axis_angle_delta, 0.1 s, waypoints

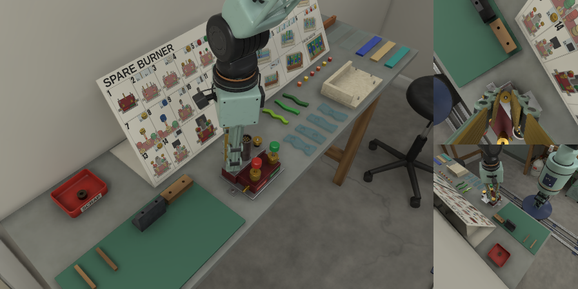R 773 -166 83, 0 0 -100, 77 -64 0, 23. Camera 408 293 753, 46 -51 -73, -74 -67 0

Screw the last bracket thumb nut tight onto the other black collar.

position: 0.0 0.1 -0.1; rotation: 0.12 0.06 0.99 0.3; gripper: 3.4
